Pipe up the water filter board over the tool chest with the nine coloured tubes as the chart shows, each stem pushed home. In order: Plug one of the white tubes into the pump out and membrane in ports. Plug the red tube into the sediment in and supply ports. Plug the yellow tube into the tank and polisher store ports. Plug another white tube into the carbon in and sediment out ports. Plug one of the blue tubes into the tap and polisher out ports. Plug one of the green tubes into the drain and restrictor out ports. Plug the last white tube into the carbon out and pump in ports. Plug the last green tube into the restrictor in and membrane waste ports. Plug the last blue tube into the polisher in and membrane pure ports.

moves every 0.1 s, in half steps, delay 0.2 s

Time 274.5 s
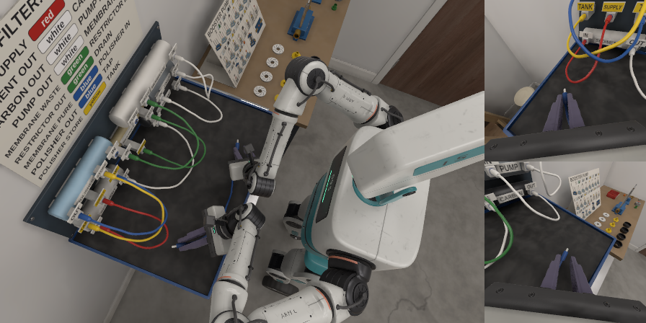C566 R525747366488571569598500518024e557653374 L481745284431571483476500597012e512661232

R492508520501530503500
R495524513502518501500e490520494
R498536504
R500526500
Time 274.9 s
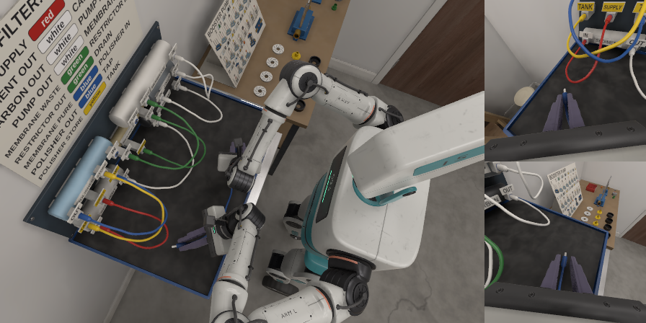C566 R523748370505571571600500493024e554658375 L481745284431571483476500597012e512661232

hold
hold
R501504498497498501476
hold
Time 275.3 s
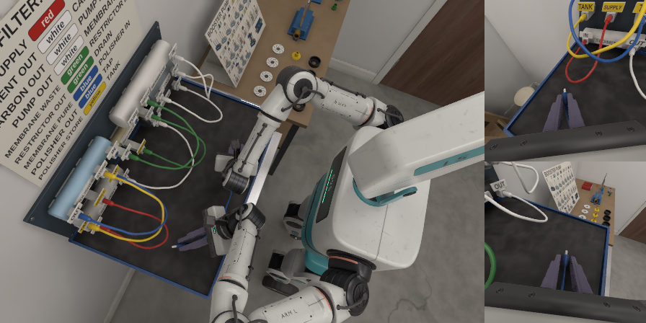C566 R523753371507570571600500491024e553661373 L481745284431571483476500597012e512661232

R501504498498500499500
hold
hold
L500500500
